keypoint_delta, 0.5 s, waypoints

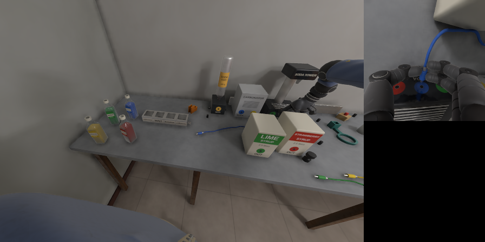R 685 523 620, -16 98 13, -98 -17 6, 8, tips 0 -17 159, 15 14 161, -15 13 160. Base. Head 35 40. Camera 568, 0 65 76, 100 1 0

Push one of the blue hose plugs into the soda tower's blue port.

R497498495496495522512498523t500503499i500497499m500496498 B500500500
